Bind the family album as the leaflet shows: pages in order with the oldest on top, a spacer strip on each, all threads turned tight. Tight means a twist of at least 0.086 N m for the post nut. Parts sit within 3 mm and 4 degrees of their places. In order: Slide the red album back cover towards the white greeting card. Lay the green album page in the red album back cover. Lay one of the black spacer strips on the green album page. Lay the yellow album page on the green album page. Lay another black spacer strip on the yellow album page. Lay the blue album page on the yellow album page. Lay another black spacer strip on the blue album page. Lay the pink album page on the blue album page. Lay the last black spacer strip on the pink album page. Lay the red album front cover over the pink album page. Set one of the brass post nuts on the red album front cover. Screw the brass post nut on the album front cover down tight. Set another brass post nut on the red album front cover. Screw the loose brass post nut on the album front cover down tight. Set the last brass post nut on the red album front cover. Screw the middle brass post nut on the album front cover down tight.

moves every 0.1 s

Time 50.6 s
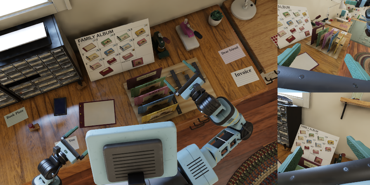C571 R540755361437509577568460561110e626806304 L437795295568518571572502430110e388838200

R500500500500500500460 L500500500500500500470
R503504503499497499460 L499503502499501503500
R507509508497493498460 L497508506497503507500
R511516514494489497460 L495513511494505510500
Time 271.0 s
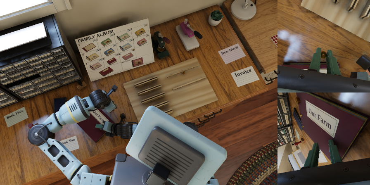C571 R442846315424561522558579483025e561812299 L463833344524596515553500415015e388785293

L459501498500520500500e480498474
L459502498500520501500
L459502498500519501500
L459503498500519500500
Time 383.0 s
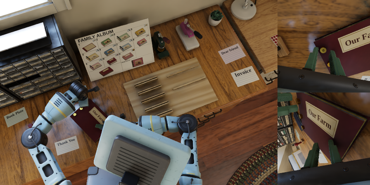C571 R442846315424561523558580483024e560799306 L425847351500600500519500402028e379788289

L501509502500482500500
L500507501500483500500
L500504501500489500500
hold
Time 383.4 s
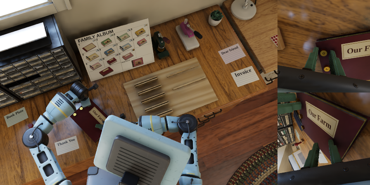C571 R442846315424561523558580483024e560799306 L425849352501600500538499408028e379790289

hold
L499501500500500500494
L499501500500503500500
L499501500500517500494
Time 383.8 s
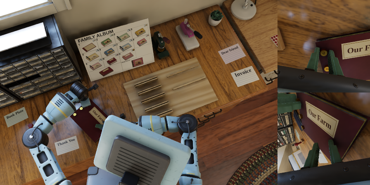C571 R442846315424561523558580483024e560799306 L425849351501600500534500406018e379790289

L500501500500533500494
L500501500500540500494
L500501500500541500494
L500501500500542500500e499497499
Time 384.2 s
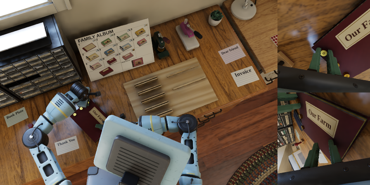C571 R442846315424561523558580483024e560799306 L425849351500600500476500403015e379790289

L500501500500542500494
L500500500500542500500
L500500500500542499500
L499500500500542499500
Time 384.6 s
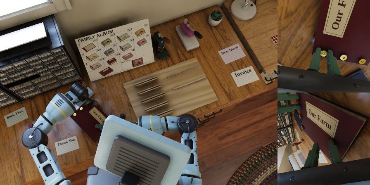C571 R442846315424561523558580483024e560799306 L425849351501600500425501434016e379790289

L499500500500542500500
L500501500500542501500
L500501500500542500500
L499501501500542500500
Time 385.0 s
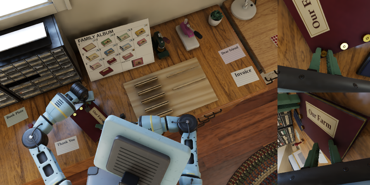C571 R442846315424561523558580483024e560799306 L425849351501600500400501490016e379790289

L499500501500542500500e500496500
L500500500500542500500
L500500500500539500500
L500500501500524500500
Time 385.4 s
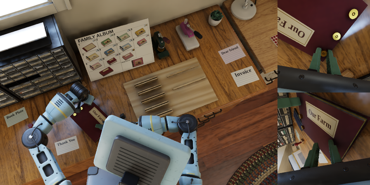C571 R442846315424561523558580483024e560799306 L425849351501600500411500546015e379789289

L500501501500509500500
hold
hold
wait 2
L500501501500500500515
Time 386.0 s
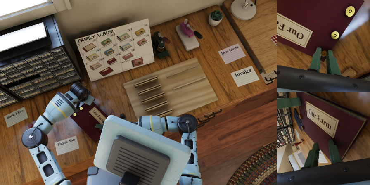C571 R442846315424561523558580483024e560799306 L425849351501600500413500549015e379789289

hold
hold
L500500500
R500501499499501499500 L500494500
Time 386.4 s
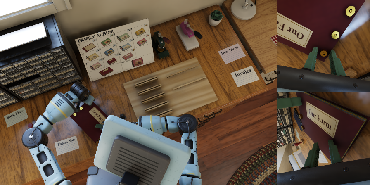C571 R442846315424561523558580483024e560799306 L425849351500600500413500549030e379789289

R497491497499503499500 L499483500500498500500
R492487491500507499500 L496472496500493500515
R484490484500512499500 L490465488500489500500
R479496479500516499500 L483463481500486500500
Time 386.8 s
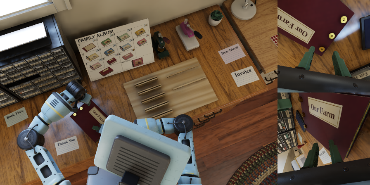C571 R437842310428562532557578475026e555801306 L422837348500600500408500538045e376785287

R478498478500517500500e460515495 L479466476499485500500
R479498479501517500500 L478468475499485500500
R480498480501517500500 L478468475500485500500
R482502482500514500500 L480472478500485500500e482486480
